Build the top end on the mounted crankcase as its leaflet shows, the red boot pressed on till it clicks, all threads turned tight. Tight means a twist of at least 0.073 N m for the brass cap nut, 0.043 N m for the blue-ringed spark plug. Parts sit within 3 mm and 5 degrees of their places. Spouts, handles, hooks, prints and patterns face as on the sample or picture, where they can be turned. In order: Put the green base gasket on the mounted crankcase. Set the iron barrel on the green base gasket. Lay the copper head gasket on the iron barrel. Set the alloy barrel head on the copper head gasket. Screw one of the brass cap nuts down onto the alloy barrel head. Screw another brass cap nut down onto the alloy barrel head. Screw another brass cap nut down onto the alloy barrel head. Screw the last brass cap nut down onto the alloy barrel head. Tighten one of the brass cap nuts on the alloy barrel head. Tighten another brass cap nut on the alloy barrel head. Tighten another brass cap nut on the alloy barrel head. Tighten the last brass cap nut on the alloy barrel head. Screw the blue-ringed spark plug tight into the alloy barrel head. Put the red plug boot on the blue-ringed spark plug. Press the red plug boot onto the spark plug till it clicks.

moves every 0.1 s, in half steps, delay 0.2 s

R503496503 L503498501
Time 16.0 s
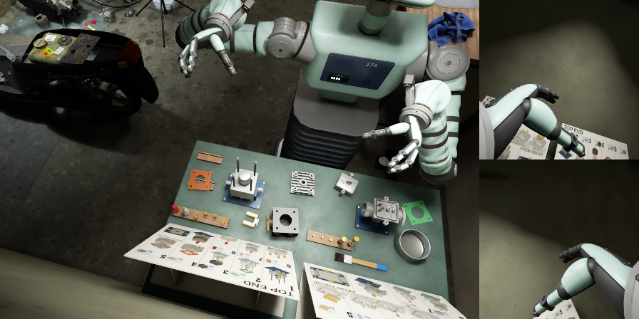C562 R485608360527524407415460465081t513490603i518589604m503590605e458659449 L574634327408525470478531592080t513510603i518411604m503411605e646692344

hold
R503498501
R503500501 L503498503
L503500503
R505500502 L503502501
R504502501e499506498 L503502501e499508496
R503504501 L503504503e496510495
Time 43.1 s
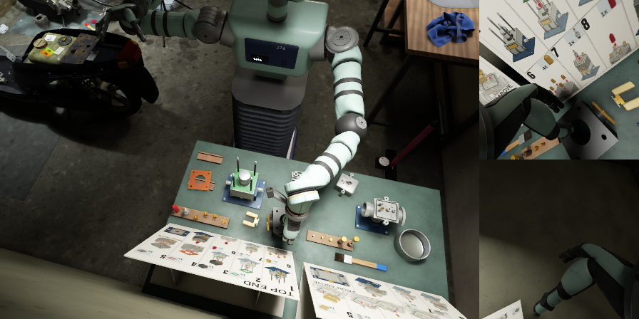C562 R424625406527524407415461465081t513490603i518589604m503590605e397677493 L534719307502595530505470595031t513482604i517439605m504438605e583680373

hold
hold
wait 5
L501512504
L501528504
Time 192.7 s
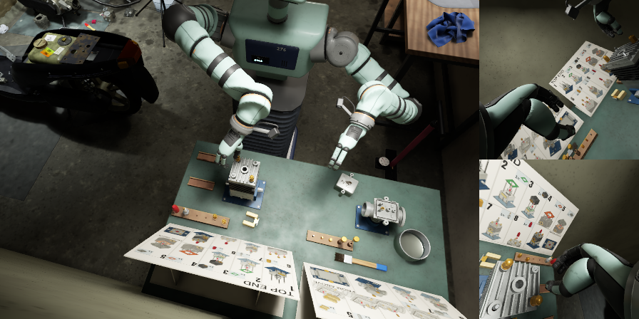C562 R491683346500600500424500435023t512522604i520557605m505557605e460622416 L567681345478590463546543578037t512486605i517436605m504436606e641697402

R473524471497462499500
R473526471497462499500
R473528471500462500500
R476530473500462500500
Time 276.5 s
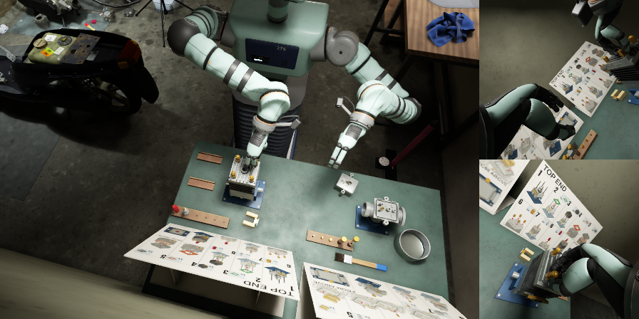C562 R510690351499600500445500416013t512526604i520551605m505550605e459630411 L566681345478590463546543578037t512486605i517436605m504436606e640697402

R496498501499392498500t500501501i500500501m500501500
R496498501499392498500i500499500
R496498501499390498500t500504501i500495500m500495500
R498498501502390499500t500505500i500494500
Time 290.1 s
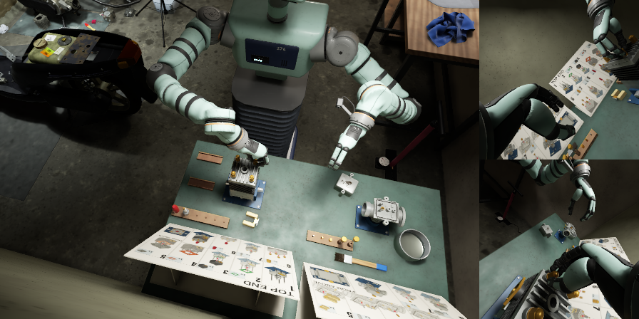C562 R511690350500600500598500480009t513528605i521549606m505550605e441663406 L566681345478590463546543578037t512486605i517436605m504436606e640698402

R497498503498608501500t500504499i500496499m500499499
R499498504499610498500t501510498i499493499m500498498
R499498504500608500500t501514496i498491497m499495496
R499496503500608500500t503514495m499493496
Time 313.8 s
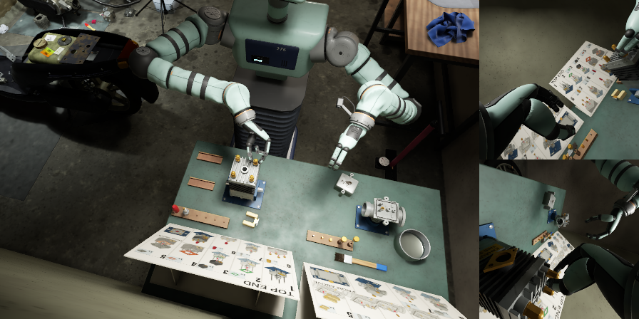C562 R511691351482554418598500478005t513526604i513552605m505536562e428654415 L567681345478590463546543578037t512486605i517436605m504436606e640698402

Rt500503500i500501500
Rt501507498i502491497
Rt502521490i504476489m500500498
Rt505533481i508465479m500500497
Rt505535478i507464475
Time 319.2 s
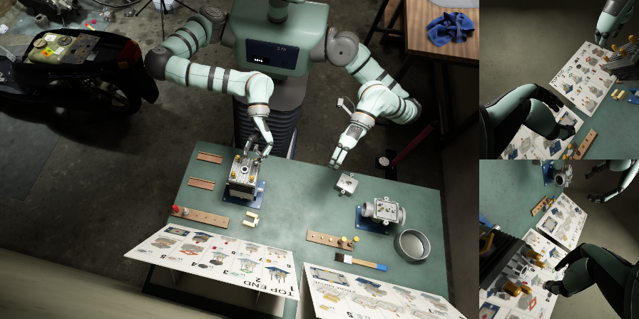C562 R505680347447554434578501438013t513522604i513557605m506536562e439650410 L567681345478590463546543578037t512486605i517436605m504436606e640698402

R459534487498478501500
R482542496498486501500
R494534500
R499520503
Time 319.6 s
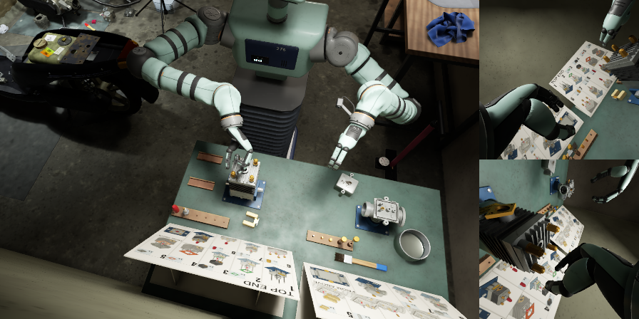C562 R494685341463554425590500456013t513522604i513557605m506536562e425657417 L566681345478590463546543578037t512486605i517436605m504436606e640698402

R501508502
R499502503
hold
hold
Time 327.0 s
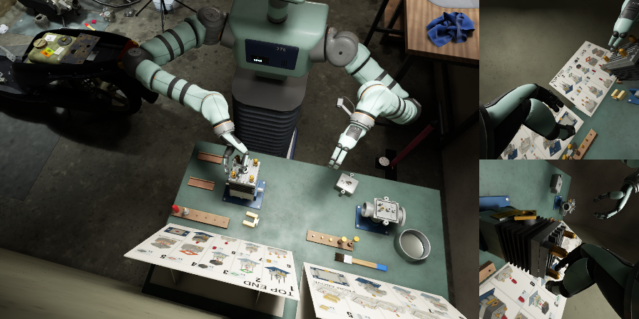C562 R494691341477554419596500473012t512522604i513557606m505536563e420660421 L566681345478590463546543578037t512486605i517436605m504436606e640698402

R497496503499468498500
R497496503500474500500
R497496503500478500500e508466504
R498494501500486500500e502496499
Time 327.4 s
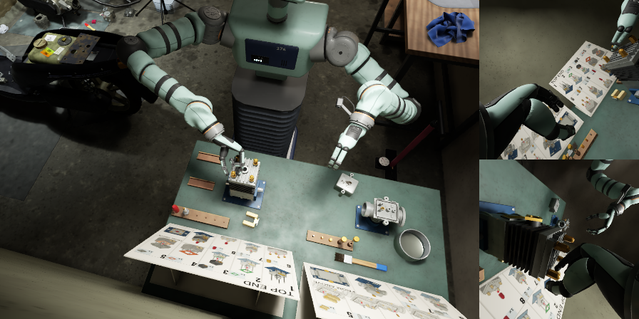C562 R493692341502554416600500502012t512522604i513557606m505536563e417652425 L566681345478590463546543578037t512486605i517436605m504436606e640698402

hold
R502498506500498500500
hold
hold
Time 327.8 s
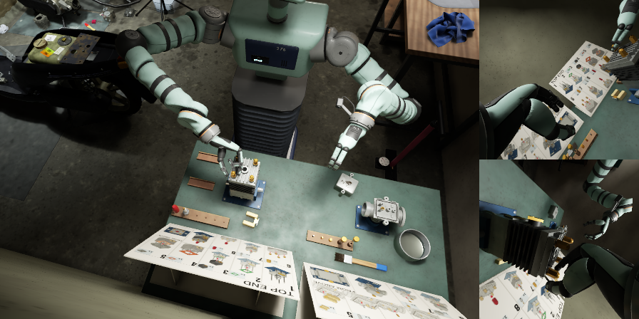C562 R493691341509554417599500510012t512522604i513557606m505536563e418648426 L566681345478590463546543578037t512486605i517436605m504436606e640698402

hold
hold
R501498504
hold
R501498504
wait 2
R501498504498498501500
Rt501502500i500497500
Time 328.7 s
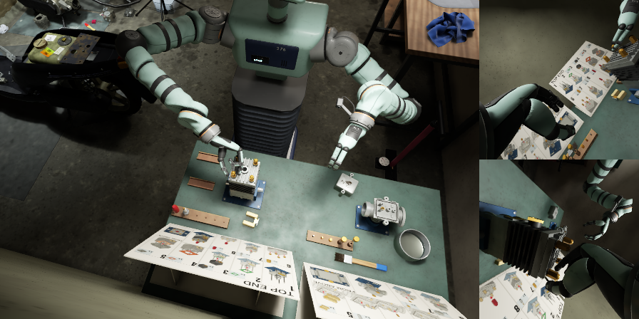C562 R493691341509554417599499511012t512522604i513557606m505536563e418648426 L566681345478590463546543578037t512486605i517436605m504436606e640698402

Rt500504500i500494500
Rt500504500
R501496504t500504500i500494500
Rt500504500i500494500
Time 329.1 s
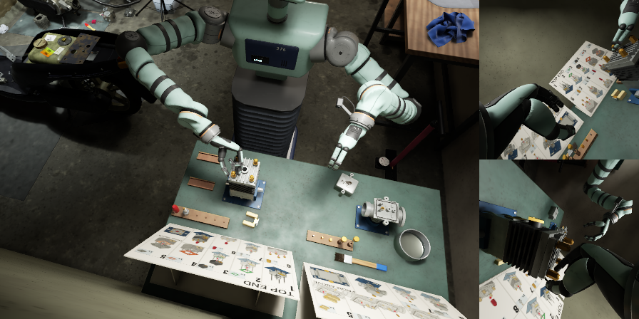C562 R494691341510554416599500512010t513523604i513555606m505536563e418649426 L566681345478590463546543578037t512486605i517436605m504436606e640698402

Ri501494500
Rt500504500i500499499
Rt501506498i502490496m500500499
Rt502521491i504475488m500500498
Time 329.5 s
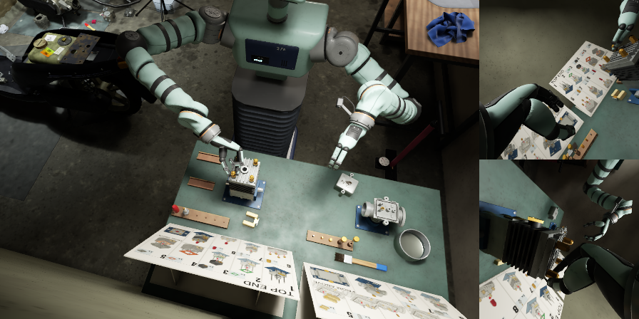C562 R494691341510554416599500512003t513527604i513550606m505536563e418649426 L567681345478590463546543578037t512486605i517436605m504436606e640698402

Rt505533481i508464477m500500497
Rt505536478i508462473
Rm500500497
hold
Rm500500497
Ri509462473
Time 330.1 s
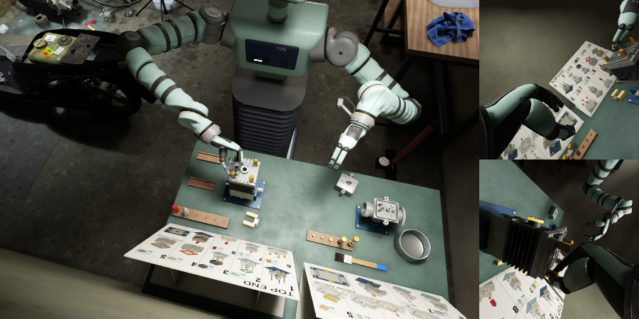C562 R494691341510554416599500512000t513530604i514548605m505536559e418649426 L566681345478590463546543578037t512486605i517436605m504436606e640698402

hold
Rm500500497
hold
R498496505
Rt506535478m500501498
hold
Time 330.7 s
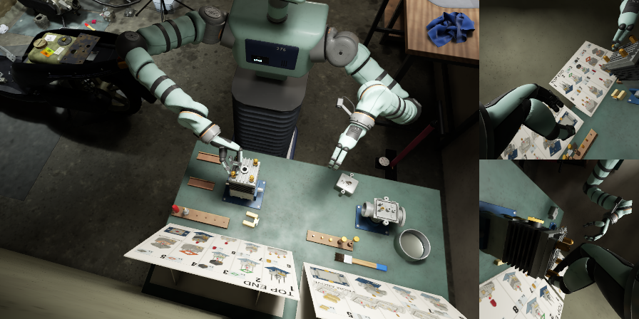C562 R494691341510554416599500512000t513530604i513548605m505537555e418649426 L566681345478590463546543578037t512486605i517436605m504436606e640698402

hold
hold
Re497518497
Re492534496
Re490544497
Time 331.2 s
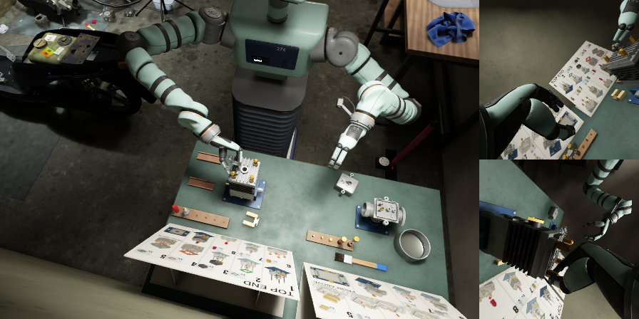C562 R494691341510554416599500512000t513531603i513548605m505538553e418649426 L567681345478590463546543578037t512486605i517436605m504436606e640698402

R499498504499510503500e497522497
R502498506499524503500
R504498505500532500500
R503498503499534498500
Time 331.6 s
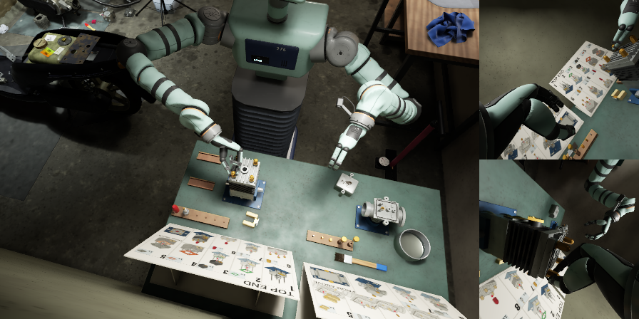C562 R494691341505554416600501507000t513531603i513548606m505538553e416655426 L566681345478590463546543578037t512486605i517436605m504436606e640698402

R503496503499534498500
R503496503498534501500
R501496502498534501500
R501496502500534500500
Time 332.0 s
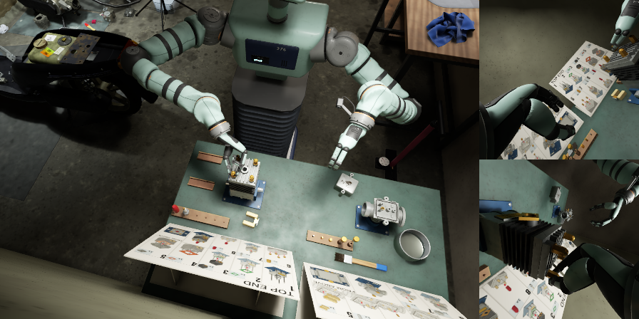C562 R494691341487554417599500485000t511530604i513548605m505538553e418660423 L567681345478590463546543578037t512486605i517436605m504436606e640698402

R501496502500536500500
R501496502498536501500t509537477i509463474
R499496503498526501500
hold
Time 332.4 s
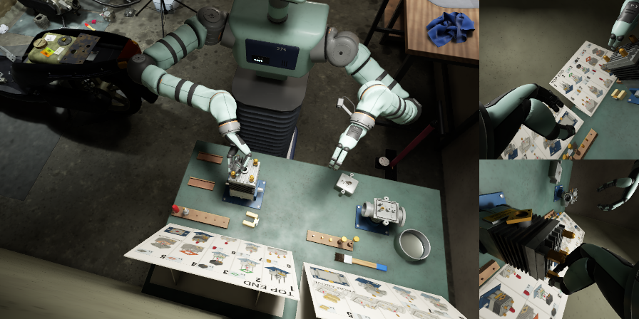C562 R494692341465554424591500458001t511529604i514547605m505538553e422663418 L567681345478590463546543578037t512486605i517436605m504436606e640698402

hold
R497496503500500500500
hold
hold
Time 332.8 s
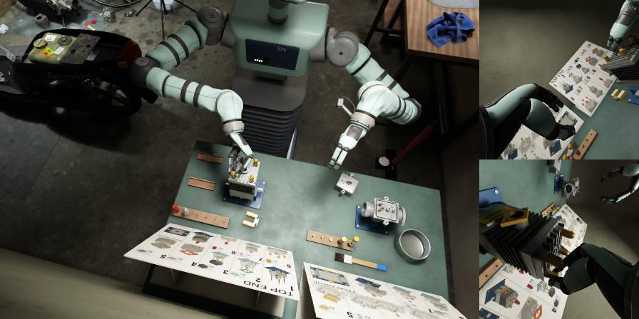C562 R495691341460554426588499452001t511529604i514547605m505538553e425664416 L567681345478590463546543578037t512486605i517436605m504436606e640698402

R496498501
Rt505533479
hold
Rt503530483i508466478
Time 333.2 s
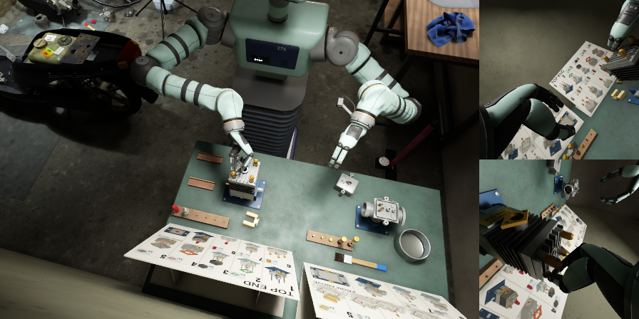C562 R495691342460554426588499452000t516533602i514546605m505538553e425664416 L567681345478590463546543578037t512486605i517436605m504436606e640698402

Rt501514494i503483492
Rt500499500i500501500
Rt500499500
Rt500499500i499501500
Rt500499499i500500499
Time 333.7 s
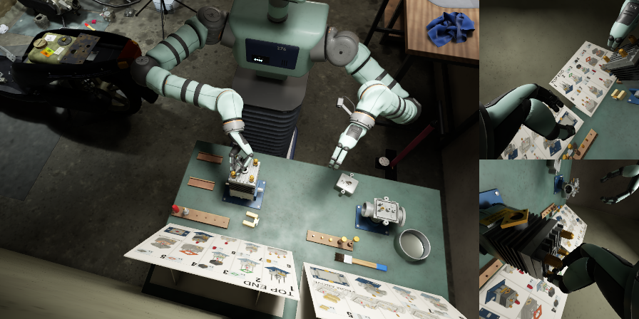C562 R495691342459554426588500452000t516531603i514549606m505538553e425664416 L567681345478590463546543578037t512486605i517436605m504436606e640698402

Rt500497500i500502499
Rt498492501i499507499m500500502
Rt497490502i499508500m500499506
Rt496490502i499506500m500499504
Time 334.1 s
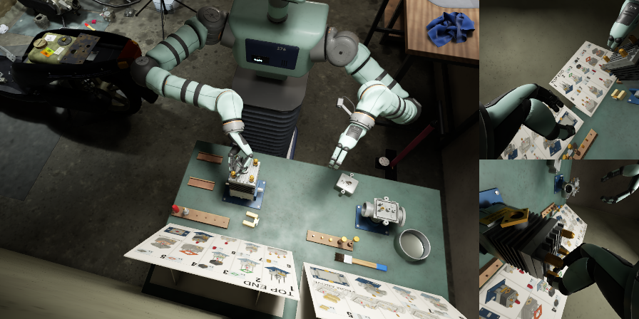C562 R494691341459554426587500451003t516529602i514551605m505538553e425664416 L567681345478590463546543578037t512486605i517436605m504436606e640698402

Rt498497501i500502500m500498504
Rt499501500i500499500m500499503
Rm500499503
Rm500500502
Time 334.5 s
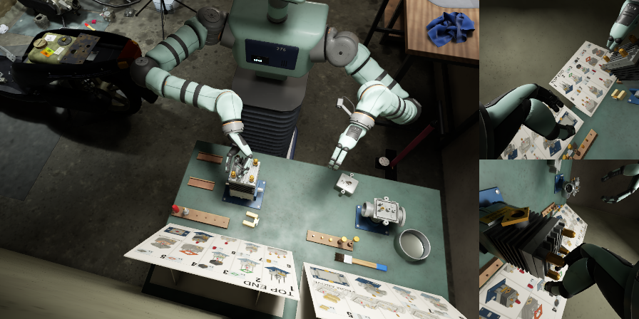C562 R494691341459554426587500452014t513520605i513558605m505536558e425664416 L566681345478590463546543578037t512486605i517436605m504436606e640698402

hold
Rm500501501
R497496503500490500500m500501501
R495496504501476502500m500501501
R493496505501468502500m500501501
R493496505500466500500
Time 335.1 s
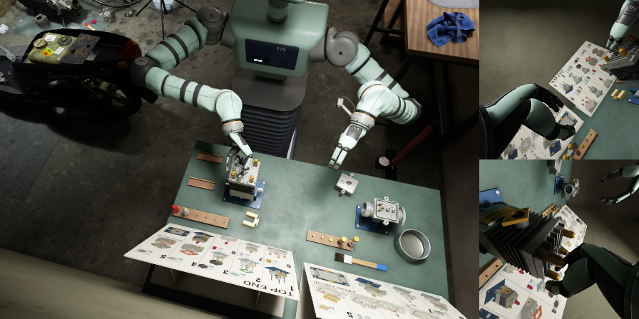C562 R494691341461554425589500454012t513522604i513557605m505536561e424664416 L567681345478590463546543578037t512486605i517436605m504436606e640698402

R492496503500464500500
R494498502500464500500
R496496501499476498500
hold
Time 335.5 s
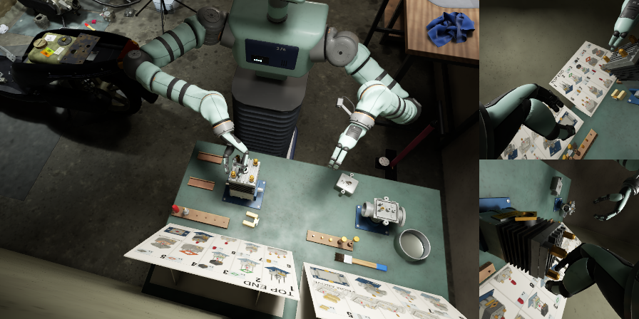C562 R494691341481554418598501478012t513522604i513557605m505537562e419662422 L566681345478590463546543578037t512486605i517436605m504436606e640698402

R499496503500498500500
hold
hold
R501498504
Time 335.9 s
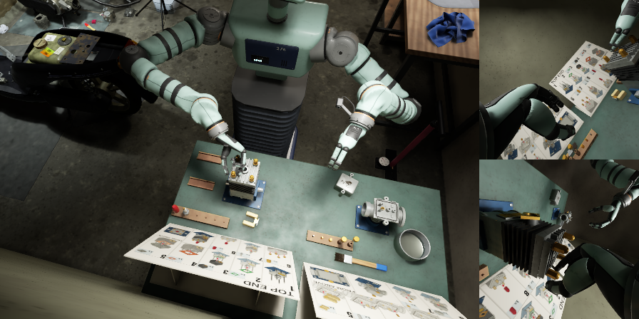C562 R494691341491554416599500489012t513522604i513557605m505537562e417660424 L566681345478590463546543578037t512486605i517436605m504436606e640698402

R502498506t500502500i500498500
R501498504499498498500t500504500i500496500
Ri500496500
R499498503500500500500t500504500i500495500
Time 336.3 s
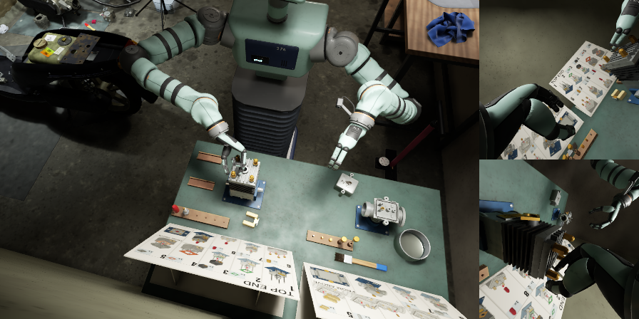C562 R494691341491554416599500489011t513523604i513556605m505537562e417660424 L566681345478590463546543578037t512486605i517436605m504436606e640698402

Ri500495500
Rt499503500i500495500
Rt499503500i500498500
Rt500504500i500500499
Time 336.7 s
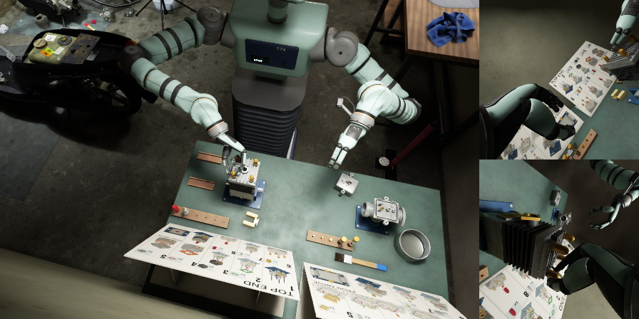C562 R494691341491554416599500490004t513527604i513551606m505537562e417660424 L566681345478590463546543578037t512486605i517436605m504436606e640698402

Rt501506498i502491497
Rt503521491i505476489m500500498
Rt505533481i508465479m500500497
Rt505536478i508463475
R499496504m500500497
hold
Rm500500497
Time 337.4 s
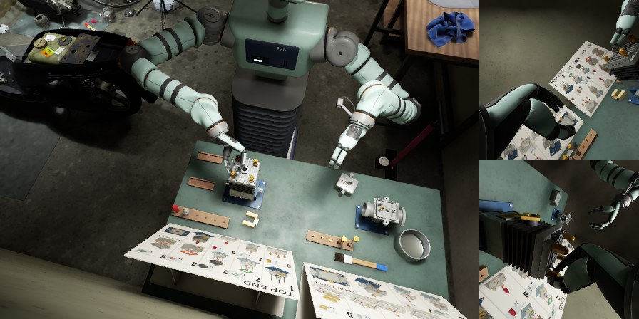C562 R494691341491554416599500490000t513530604i513548605m505537559e417660424 L567681345478590463546543578037t512486605i517436605m504436606e640698402

Ri508464475
hold
R501498504500502500500m500500498
R501498504500514500500
R503498503500526500500
R505498502500532500500t506535478m500500498
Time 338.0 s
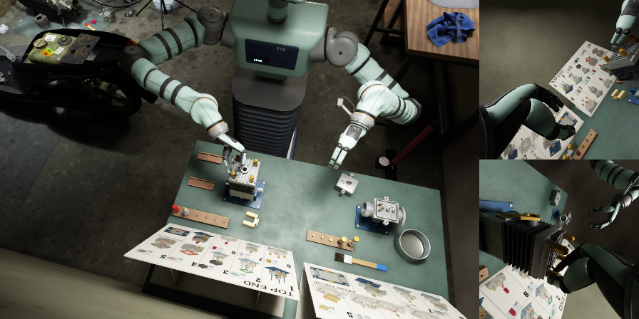C562 R494691341491554416599500489000t513530604i514548605m505537556e417660424 L566681345478590463546543578037t512486605i517436605m504436606e640698402

R504496501500534500500
R503496501500534500500
R503496501500534500500t507537477i508465476m500501499
R503496501499534503500
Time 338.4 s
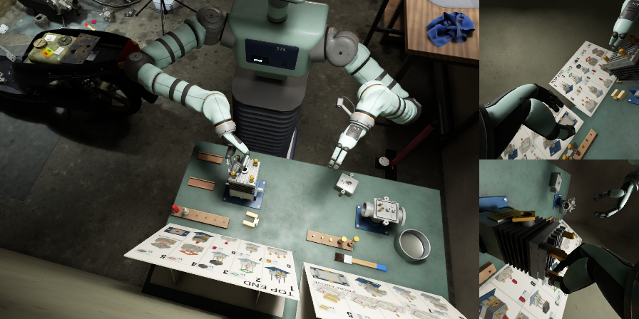C562 R494692341473554420595500468000t512529604i514547605m506537554e421664419 L566681345478590463546543578037t512486605i517436605m504436606e640698402

R501496502499534503500
R501496502500536500500t509538476i508467477e543494470
R498496501500534500500
R494498496499520503500
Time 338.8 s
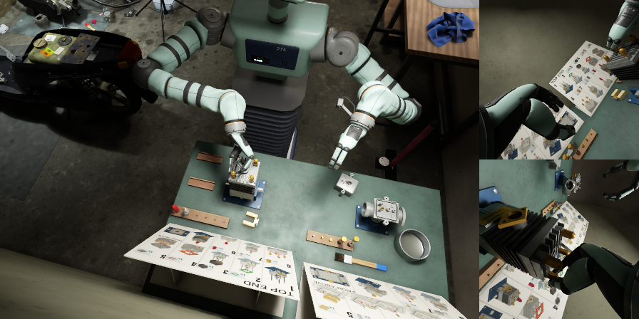C562 R495692341454554429584500446002t510528604i514545604m506538553e428665414 L567681345478590463546543578037t512486605i517436605m504436606e640698402

hold
R492498496500502500500t505534478
R492498496t504532481i508468478
Rt502530481i508467476
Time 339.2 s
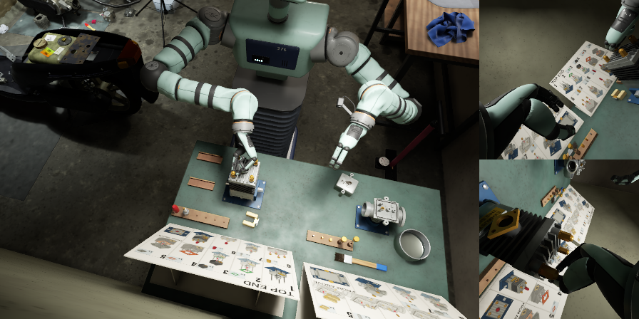C562 R495691342444554437575500433000t515533602i514545604m506538553e433664410 L567681345478590463546543578037t512486605i517436605m504436606e640698402

R498498501
hold
hold
hold
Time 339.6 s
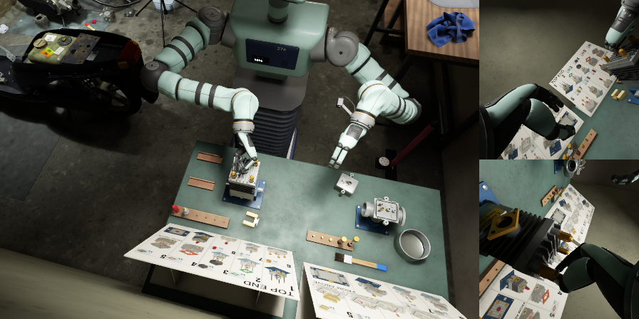C562 R496691342443554438574500433000t516534602i514545604m506538553e434664410 L567681345478590463546543578037t512486605i517436605m504436606e640698402

R499496503500500500500
hold
hold
hold
